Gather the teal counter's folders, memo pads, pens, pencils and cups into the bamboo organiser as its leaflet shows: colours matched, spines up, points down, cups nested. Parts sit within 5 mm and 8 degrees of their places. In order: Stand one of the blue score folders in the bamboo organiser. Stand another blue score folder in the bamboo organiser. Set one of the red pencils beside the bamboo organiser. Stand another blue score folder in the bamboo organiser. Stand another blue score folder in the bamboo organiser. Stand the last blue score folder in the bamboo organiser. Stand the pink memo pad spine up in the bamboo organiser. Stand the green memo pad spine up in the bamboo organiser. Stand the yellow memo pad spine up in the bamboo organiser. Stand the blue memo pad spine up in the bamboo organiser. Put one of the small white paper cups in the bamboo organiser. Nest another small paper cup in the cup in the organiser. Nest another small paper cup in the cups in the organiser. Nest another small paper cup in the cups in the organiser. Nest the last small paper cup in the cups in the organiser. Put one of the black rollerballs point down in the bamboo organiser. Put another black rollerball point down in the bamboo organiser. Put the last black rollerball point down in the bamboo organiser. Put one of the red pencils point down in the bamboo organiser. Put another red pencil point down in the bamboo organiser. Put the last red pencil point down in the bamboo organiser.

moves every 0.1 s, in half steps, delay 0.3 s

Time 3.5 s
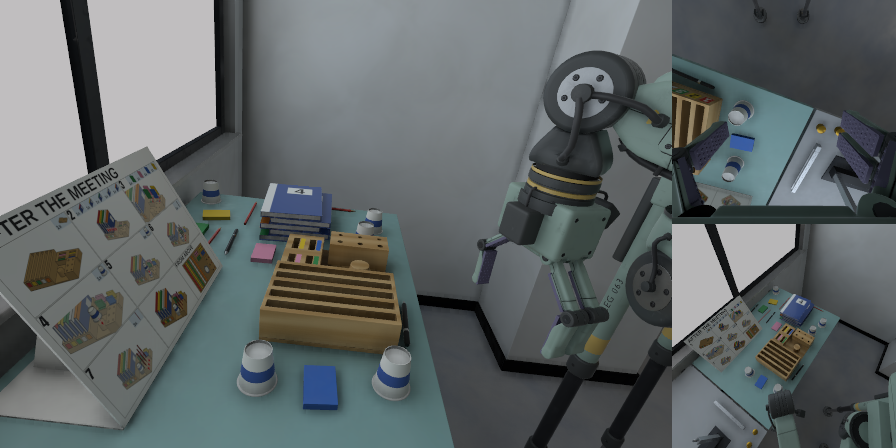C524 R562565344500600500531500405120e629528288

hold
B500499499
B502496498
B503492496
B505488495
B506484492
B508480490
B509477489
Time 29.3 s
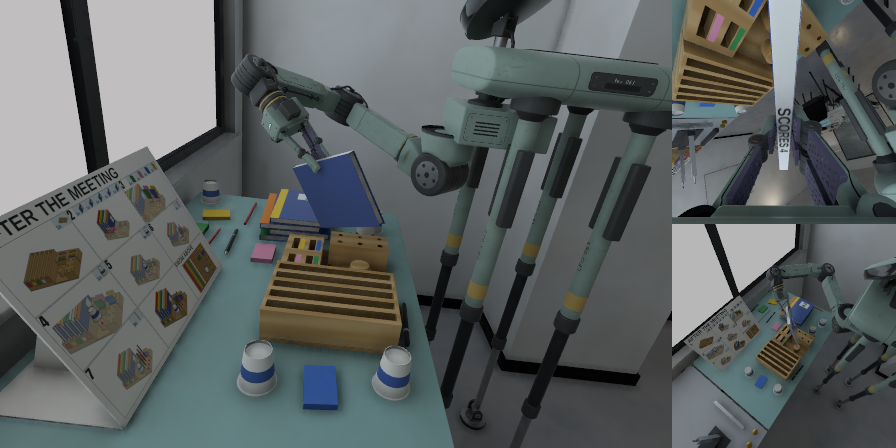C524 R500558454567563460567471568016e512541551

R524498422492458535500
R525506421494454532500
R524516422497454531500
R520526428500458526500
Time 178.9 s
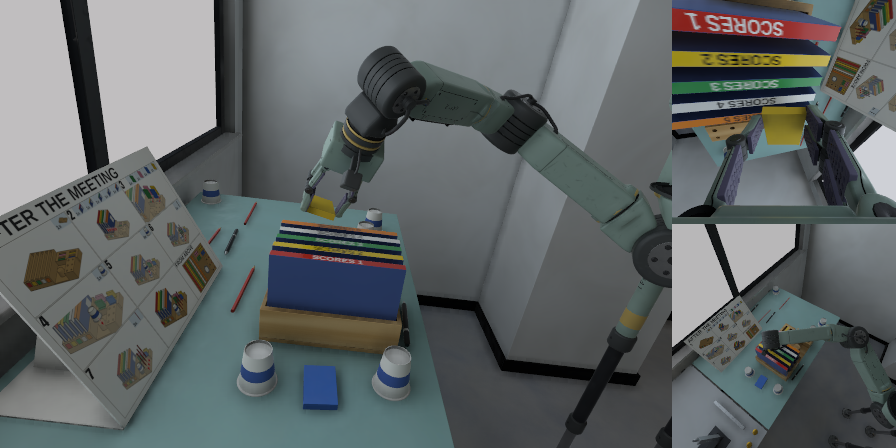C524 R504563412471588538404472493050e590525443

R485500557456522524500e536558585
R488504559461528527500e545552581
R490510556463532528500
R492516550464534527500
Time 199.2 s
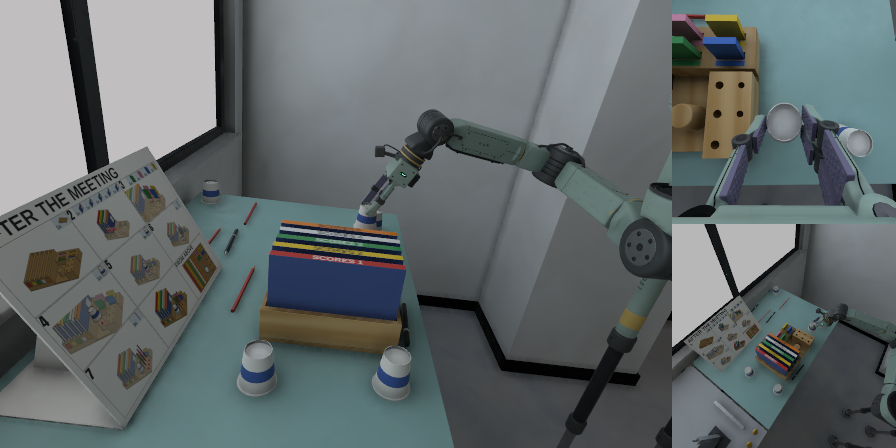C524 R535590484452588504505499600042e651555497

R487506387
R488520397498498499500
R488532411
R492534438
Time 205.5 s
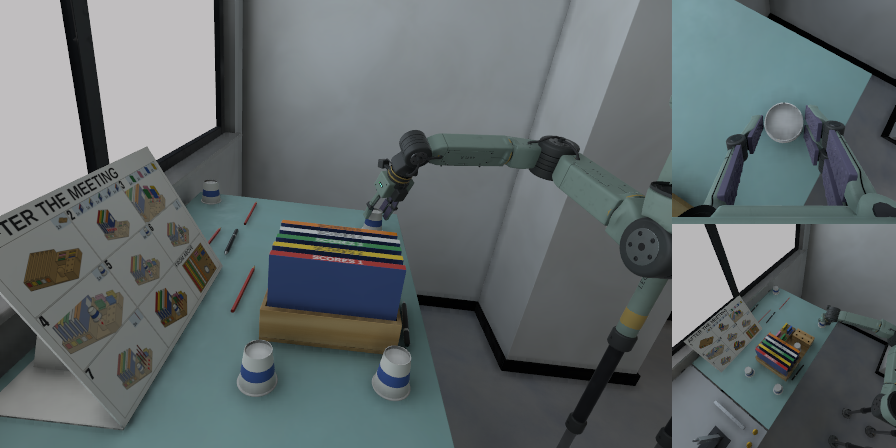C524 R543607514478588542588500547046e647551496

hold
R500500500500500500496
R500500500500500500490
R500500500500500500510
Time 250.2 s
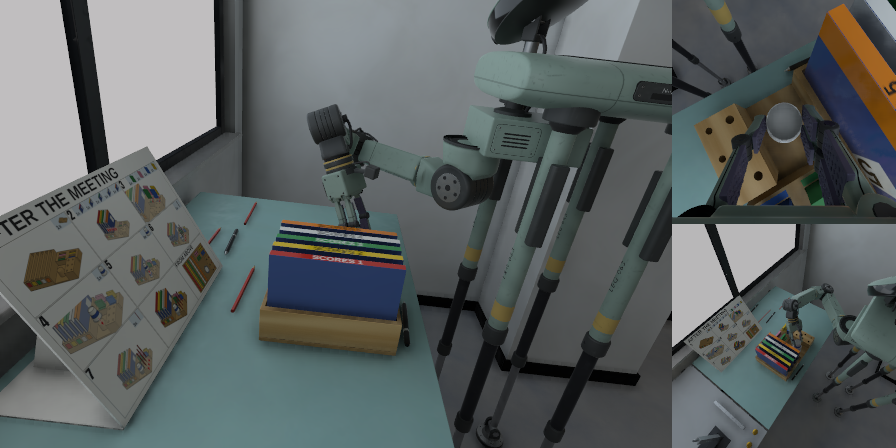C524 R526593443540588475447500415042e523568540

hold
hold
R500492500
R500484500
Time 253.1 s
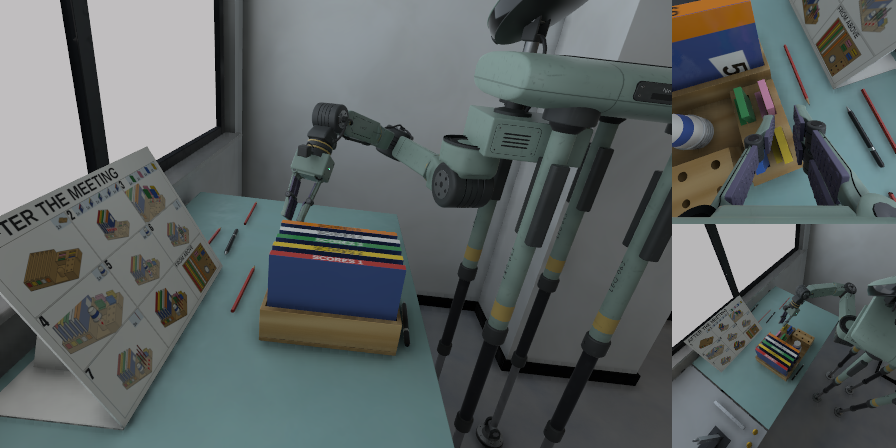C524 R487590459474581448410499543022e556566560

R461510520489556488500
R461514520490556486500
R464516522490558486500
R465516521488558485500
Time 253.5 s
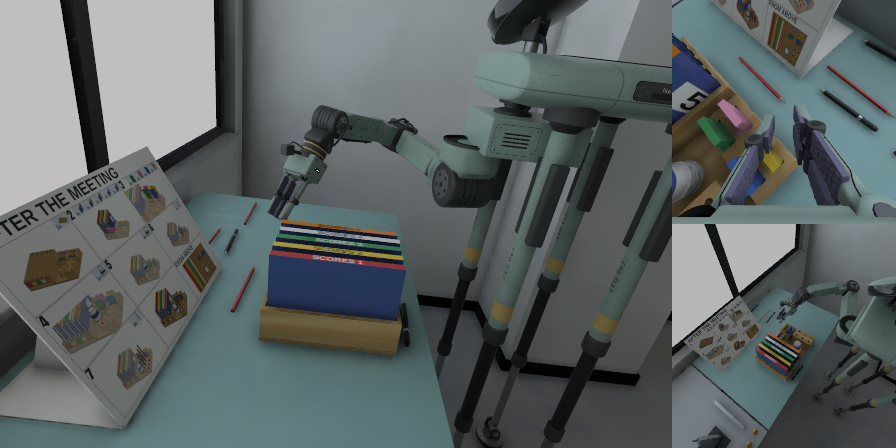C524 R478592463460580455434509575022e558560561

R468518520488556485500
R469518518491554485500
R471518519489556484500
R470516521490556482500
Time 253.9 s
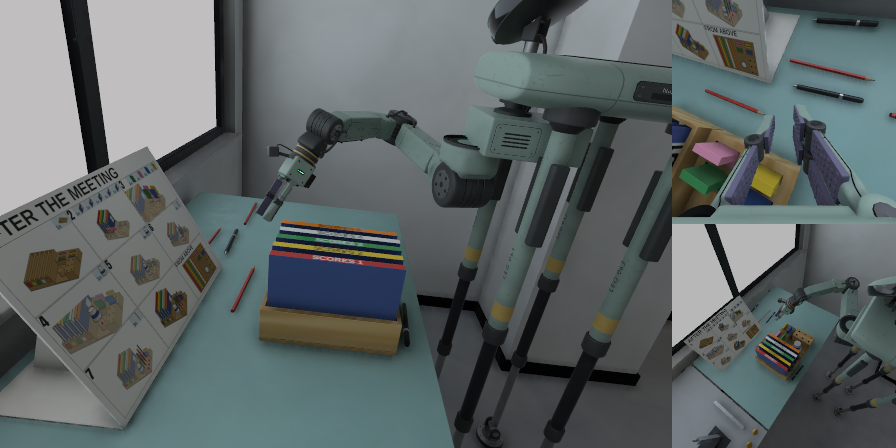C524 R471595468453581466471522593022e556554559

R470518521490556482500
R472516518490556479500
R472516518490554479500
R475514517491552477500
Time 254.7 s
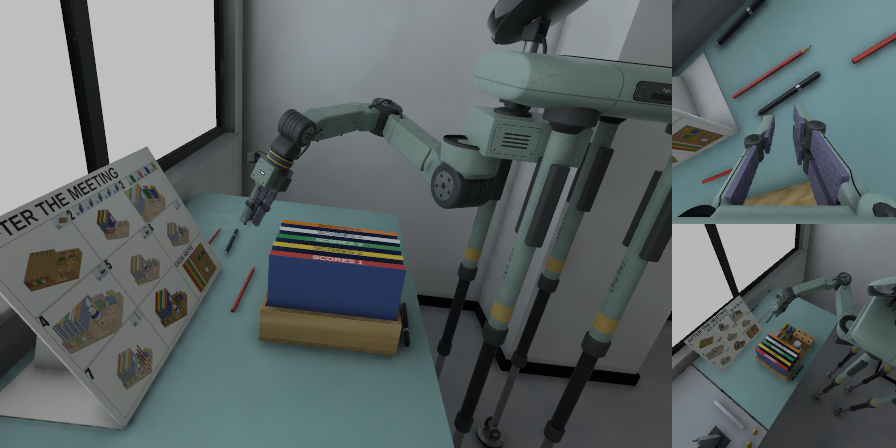C524 R459603476461591490553531579022e543546551

R476510515495550475500
R476510515496552473500
R478508516496552473500
R480508513496548476500
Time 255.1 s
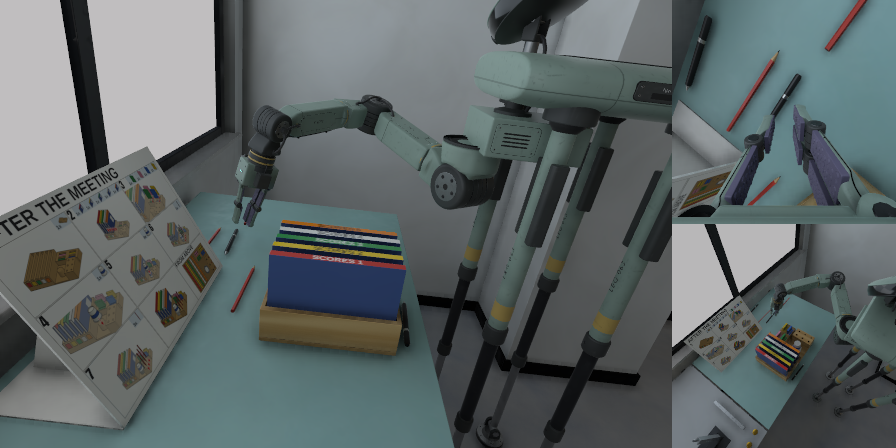C524 R454605479476597497583522551022e534544545

R481508511499544480500
R487506509500532486500
R491504506499520490500
R495502504500510496500
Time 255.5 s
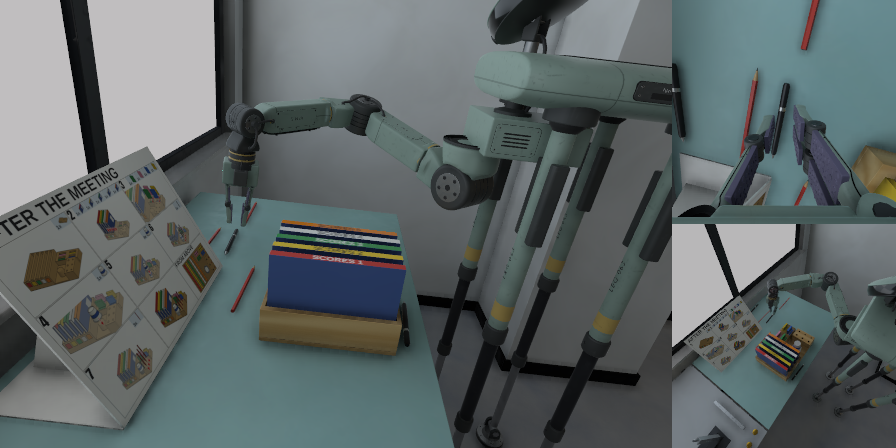C524 R449607482494600499598506517022e526544538

hold
hold
hold
R502514501500500500500
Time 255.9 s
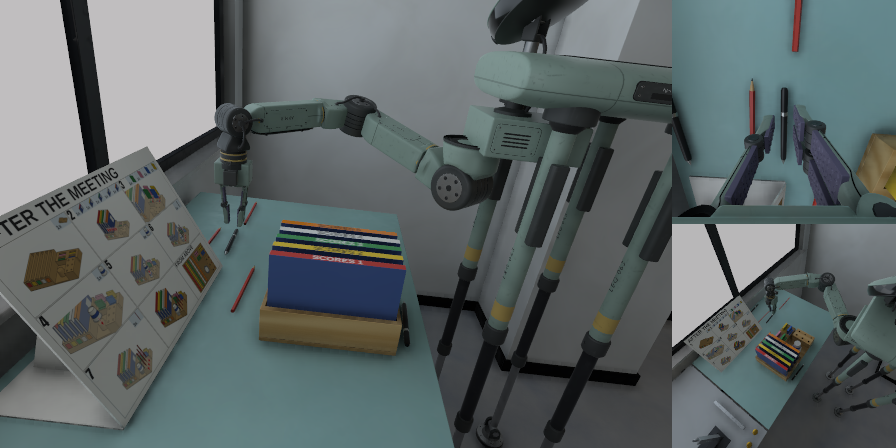C524 R447607483500600500600500503022e522544534

R502528501
R502540501
R500542500
R500538500
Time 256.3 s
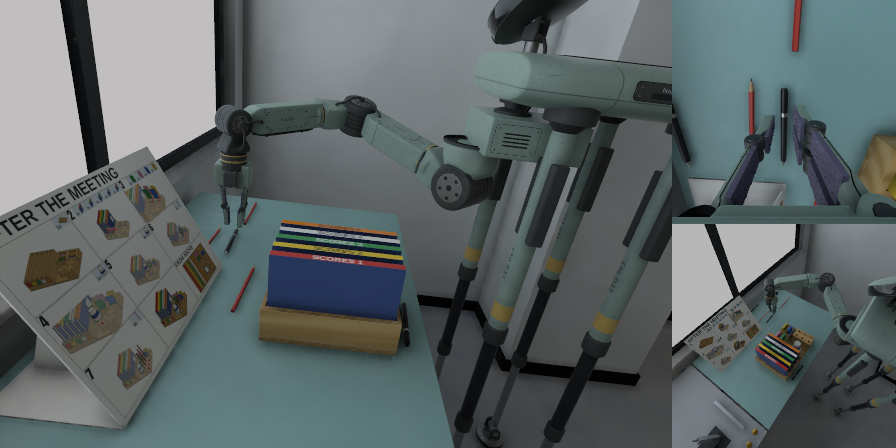C524 R447609483500600500600500503022e522544534

R501528498
R500516500
hold
hold
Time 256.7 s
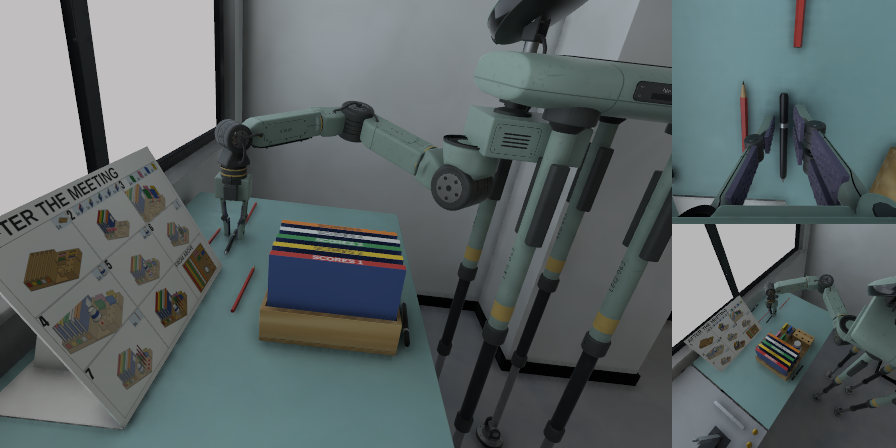C524 R448617483500600500600500503022e521548535

R500504500500502500490
R500504500500502500490
R500504500500500500490
R499504502500500500491
R500502500500500500494
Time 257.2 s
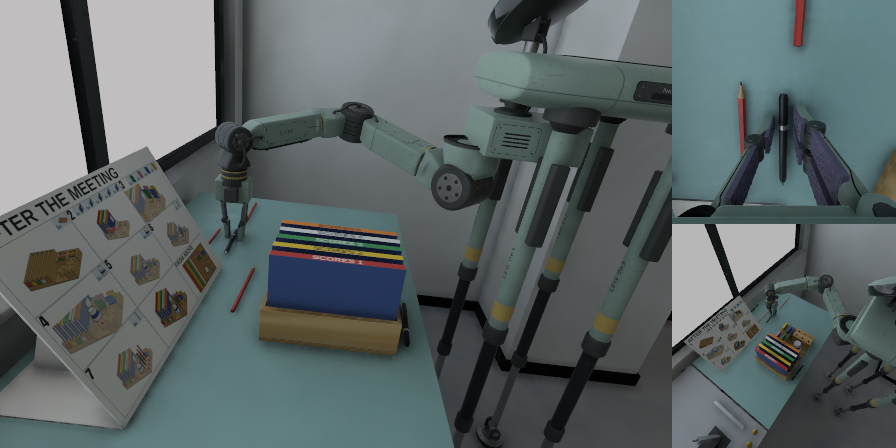C524 R448618483500600500600500503022e521549535

hold
hold
hold
hold
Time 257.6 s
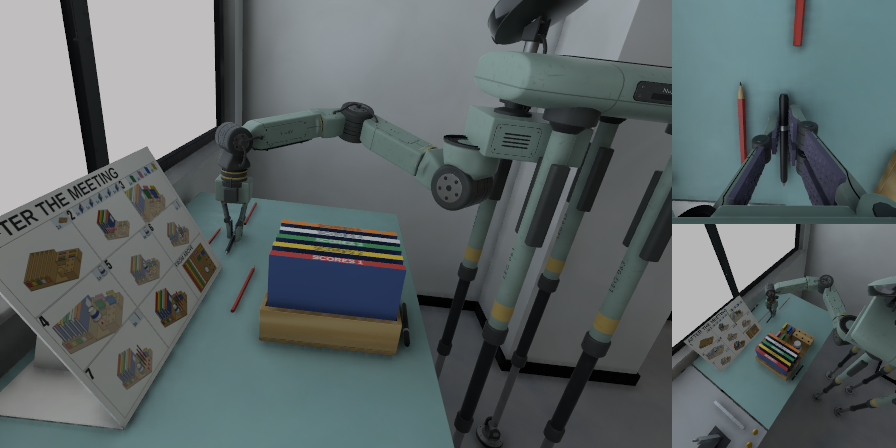C524 R448618483500600500600500503010e521549535

hold
Re500514504
Re497526505
Re497538508
R499498502e498534506
R499486502501498503500e503518507
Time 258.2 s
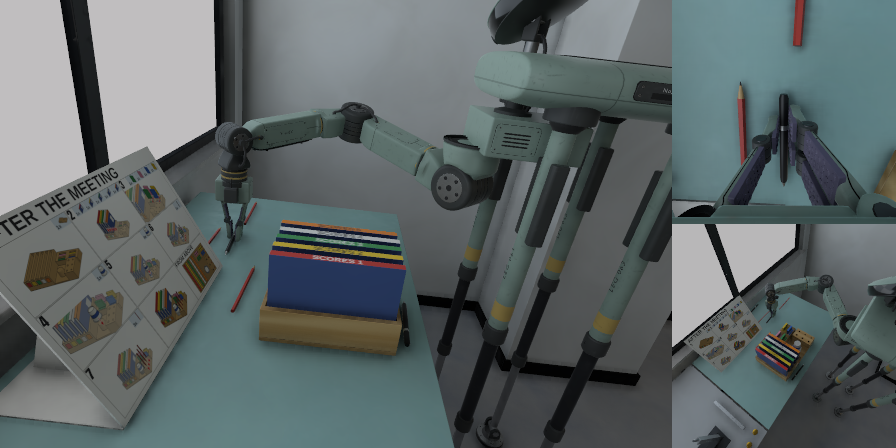C524 R448618483500600500600500503009e521550536

R500474500500492507500e511494509
R502466497499480521500e527488524
R505464496497468531500
R506464494497462538500
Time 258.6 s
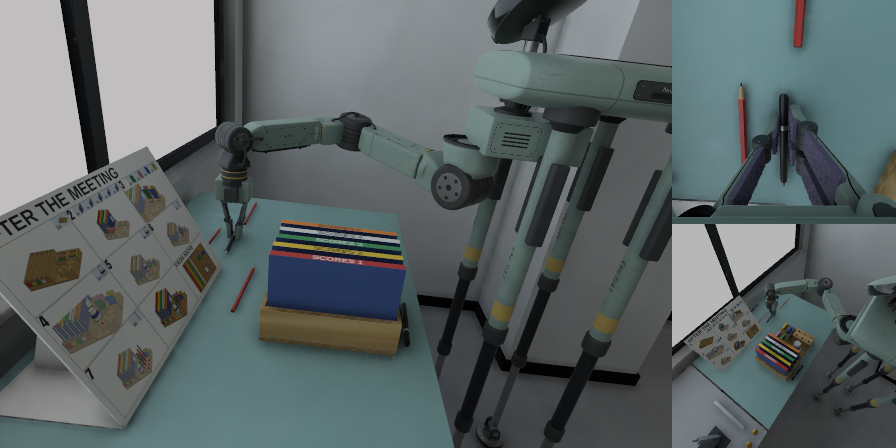C524 R448617483499600500600501503009e521556537

R507462493497460541500
R511460490499460542500
R512460489499458542500
R512462489499458542500
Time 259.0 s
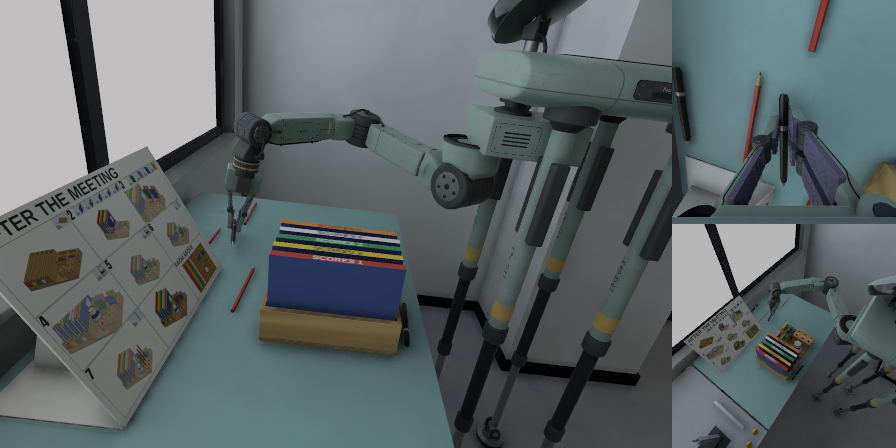C524 R448610483479598497595521523009e529554544

R514462490499458542500
R515462488499458542500
R515462488502458542500
R516462486502458542500e559564526
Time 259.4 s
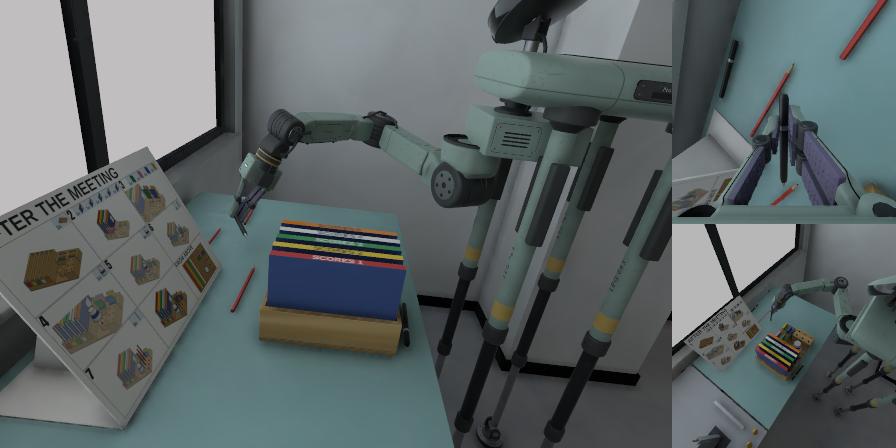C524 R451602480453587486573547549009e542556553

R519464486502458542500e561576523
R520464487502462544500e561572516
R521464485502464549500e563566509
R524464482501466550500
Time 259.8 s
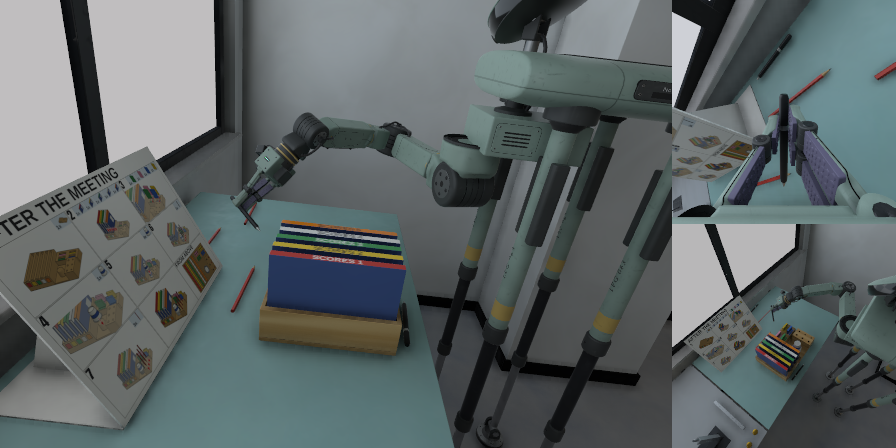C524 R454593478436570469538564567009e556566560

R526468481500468552500
R531466482499470554500
R535468482499474554500
R541468481499474554500
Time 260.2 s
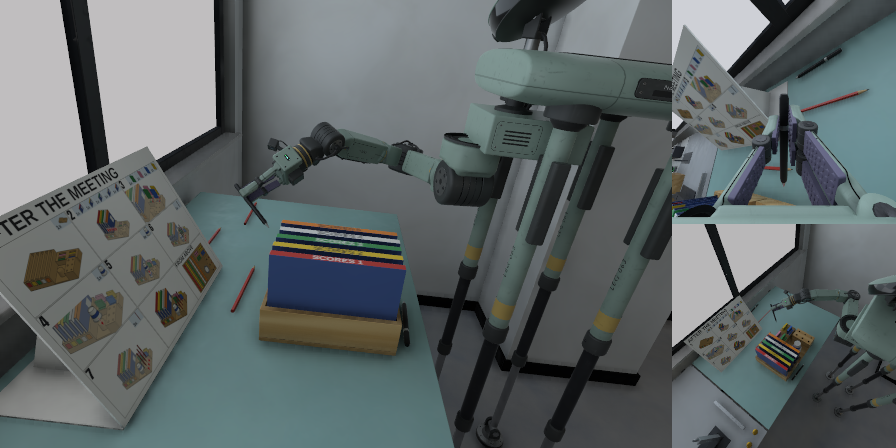C524 R458586475426547452496568573009e569580563

R543472480498476551500e553546489
R543474485498476548500e541590469
R545476486497478541500e526636441
R553476484497474541500
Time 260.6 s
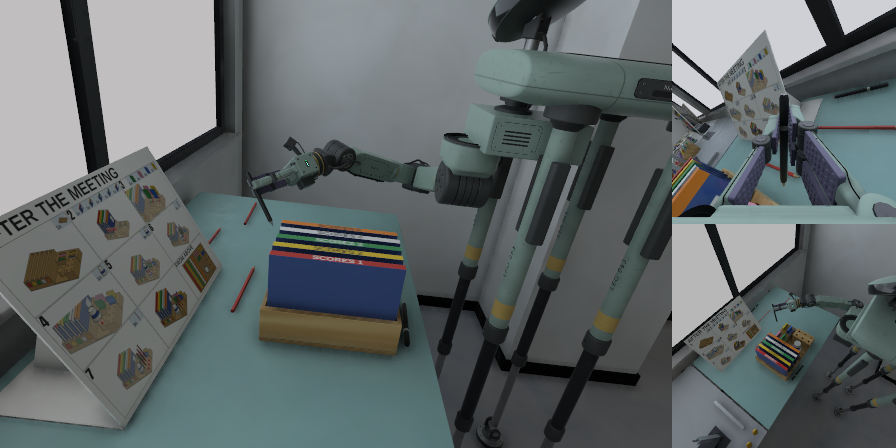C524 R466579471425517437456559568009e582593561

R568476482496466543500
R582478484495458544500
R500504500501498498500
hold
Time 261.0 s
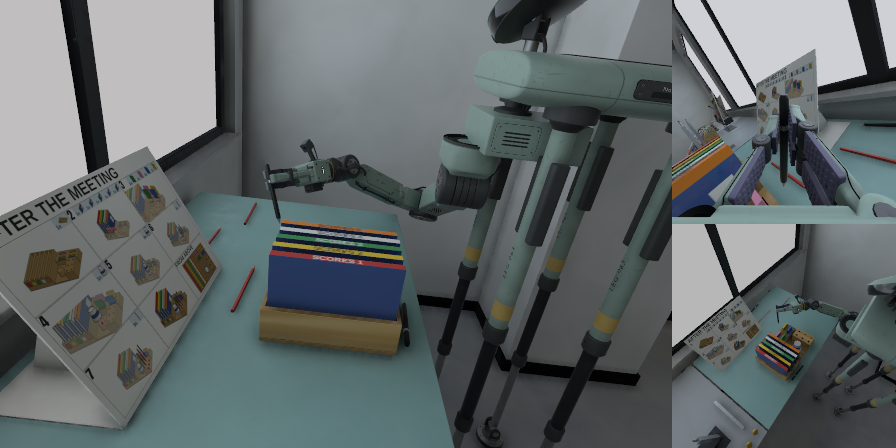C524 R476574468434493425430542558009e589617551

hold
R497502501500500500500
hold
R499502502
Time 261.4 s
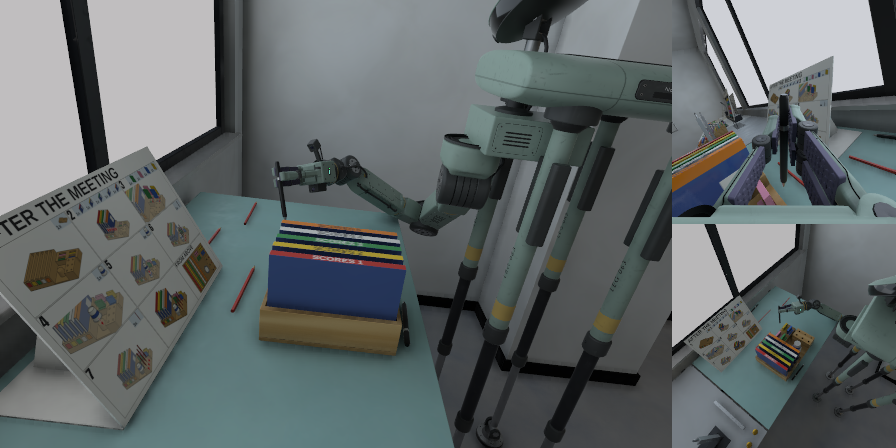C524 R479572467438489422425537554009e590623547

Re502490508
Re505482515
Re504476517
hold
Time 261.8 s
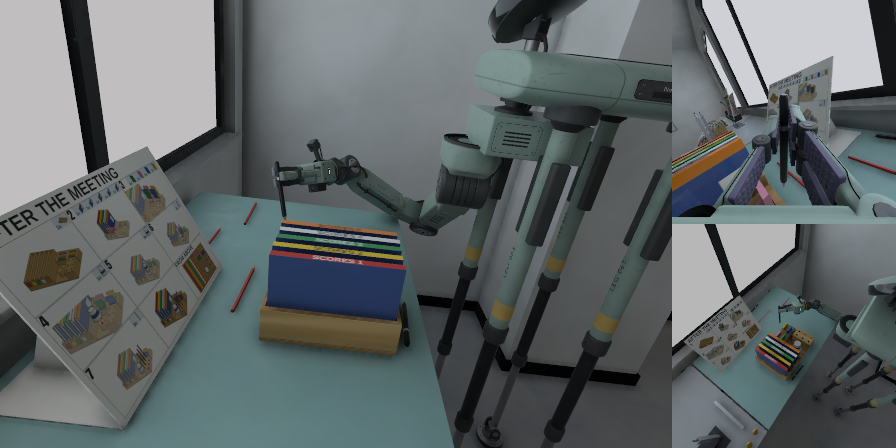C524 R479572468438489422425537554009e589623547

hold
hold
hold
R500500500
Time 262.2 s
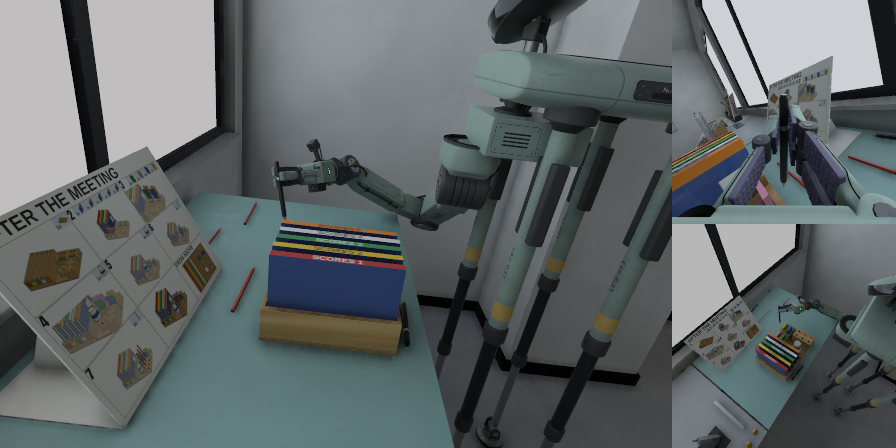C524 R479572468438489422425537554009e590619549

Re507470519
Re513434539
Re514418545
Re510424537
Re508434529
Re505442522
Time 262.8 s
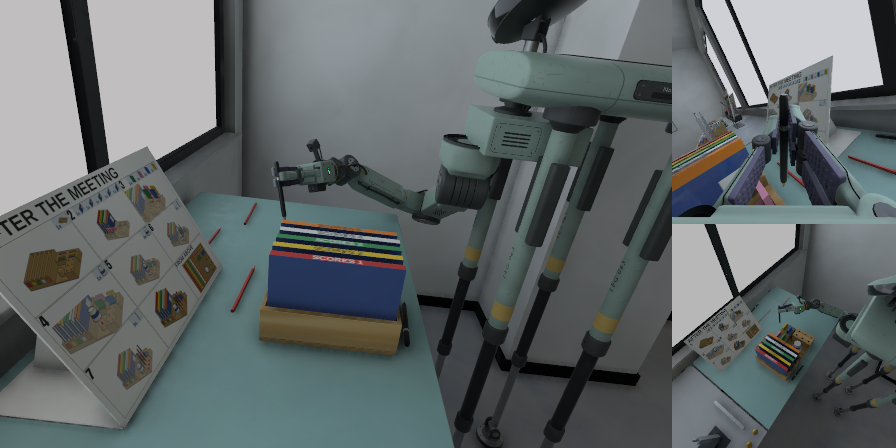C524 R479572468438489422425537554009e592613553

Re503448518
Re502454516
Re500458512
Re501460510
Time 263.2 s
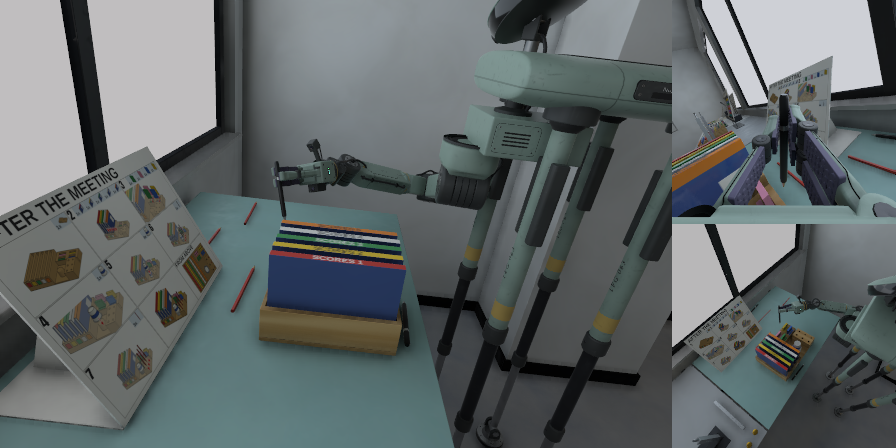C524 R479572468438489422425537554009e593598560

Re499460509
Re497460508
Re496460507
Re498464506
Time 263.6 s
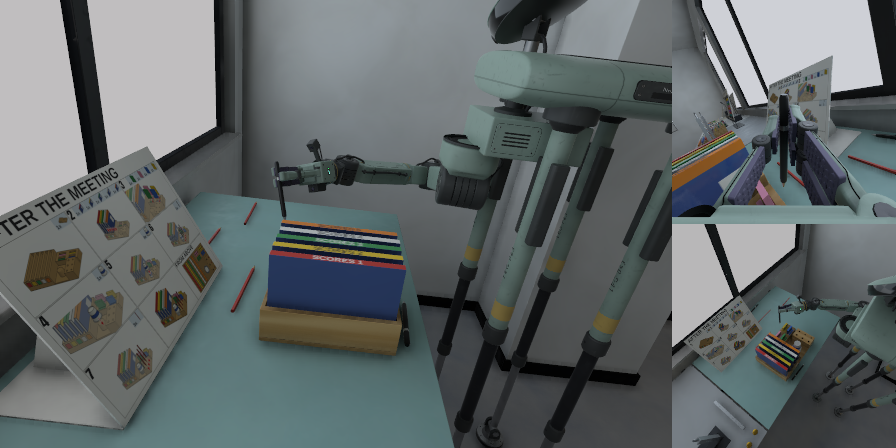C524 R479572468438489422425537554009e593589563

Re495464504
Re497458505
Re493458503
Re493454503
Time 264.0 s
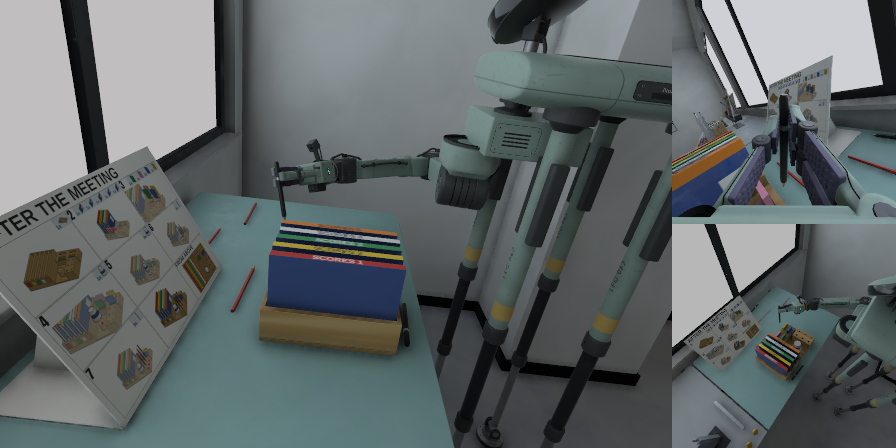C524 R479572468438489422425537554009e593581564

Re493452503
hold
hold
R500502500e488422497
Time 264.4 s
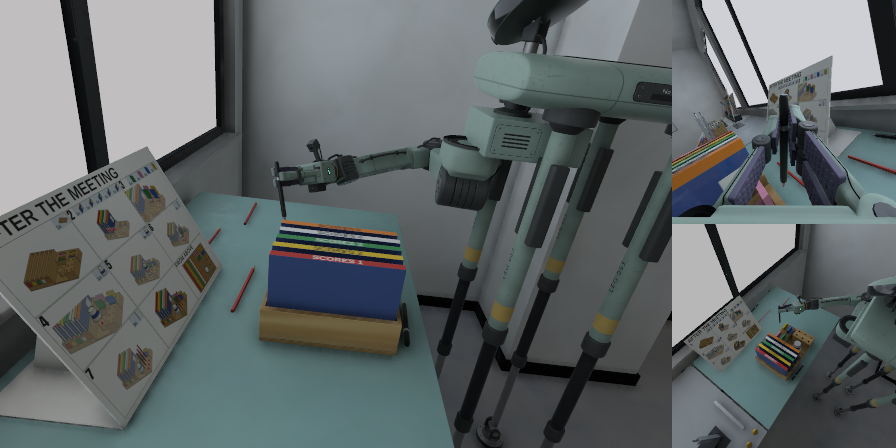C524 R479572468438489422425537554009e592572565

Re486412496
hold
hold
hold
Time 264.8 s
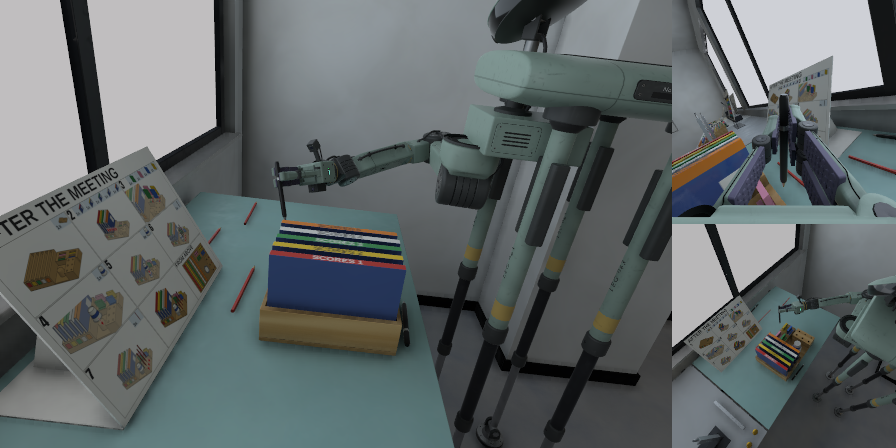C524 R479572468439489422424537554009e591562565

hold
R507498500498492503500
R516496501495484508500
R529492499494474513500
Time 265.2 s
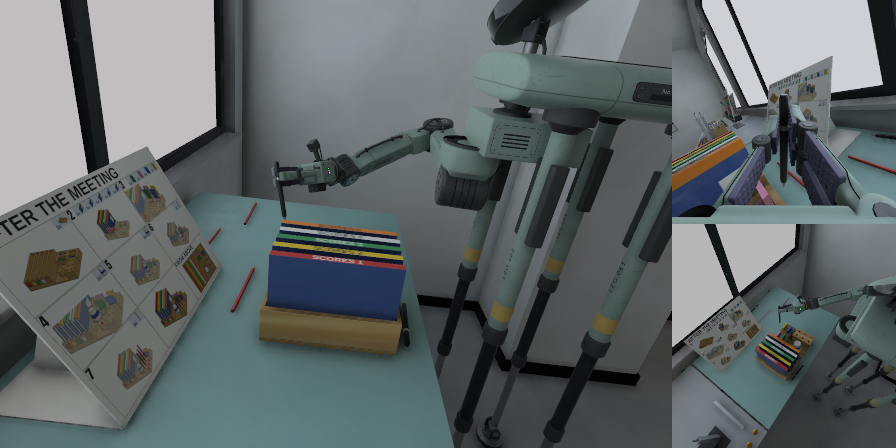C524 R479572468438489422425537554009e590557564

R547490497495466518500e482468495
R573492494498460522500e489470495
R595498489500454526500e491476496
R600512485508456529500e493480496
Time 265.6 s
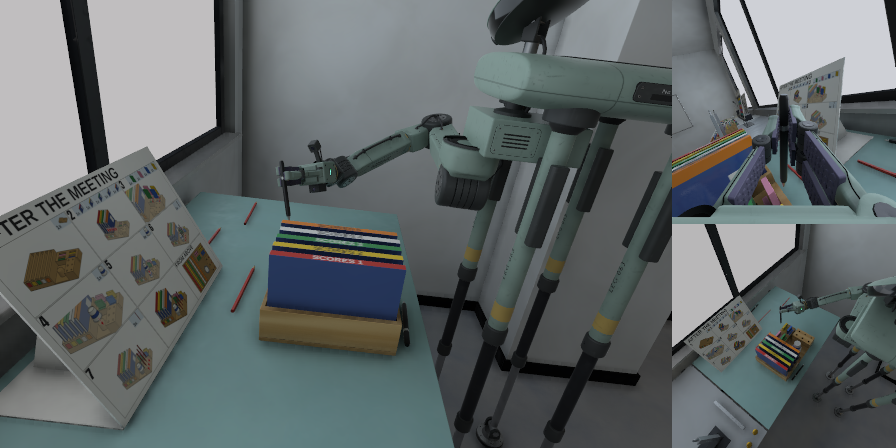C524 R482571468448484416417534545009e588553564

R598524484518460531500e499476494
R586532484526470526500e511460490
R568532487530482519500e520458487
R545526489527490513500e525472490
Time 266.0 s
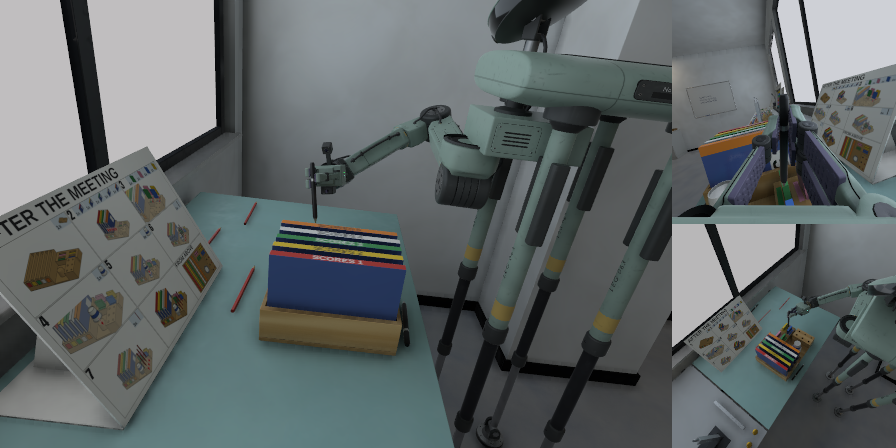C524 R500571466478478405403518518009e586547563

R526514493520494506500e519482493
R512508496511498502500e512490496
R506502499504498500500e504496498
hold
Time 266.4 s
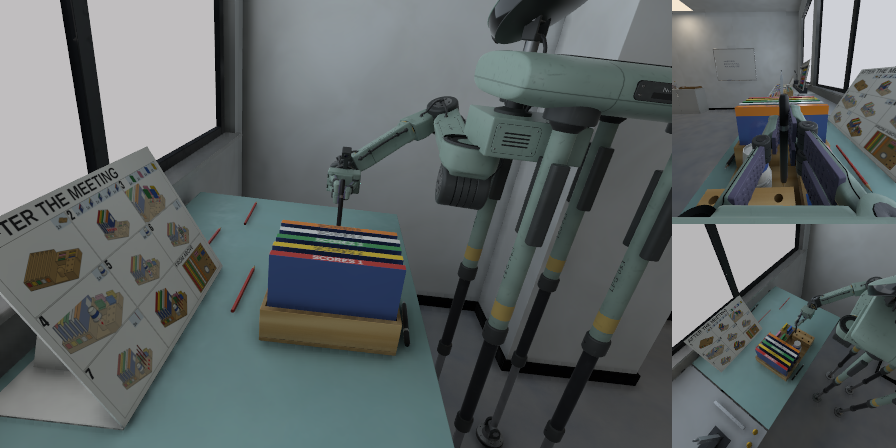C524 R515577463495495400400501505009e591541561

hold
R499508502
R498516503e503522509
R499522502e502534511
